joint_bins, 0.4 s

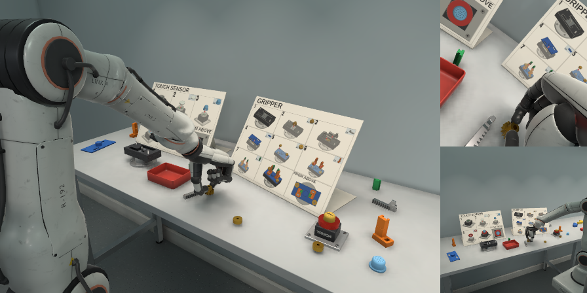R joints -11 2 124 -48 26 51, 609 67 24, 5 -1 -100, 98 -21 5, 2, tips 25 48 154, 26 83 156, 9 61 95, -14 57 84, -30 58 76. Torso joints 339. Base. Camera -119 -393 521, 80 47 -37, 50 -87 -1

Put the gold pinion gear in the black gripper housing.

128 125 125 136 134 116 0 128 128 128 128 128 128 128 129 126 128 129 126 128 129 126 128 128 128 128
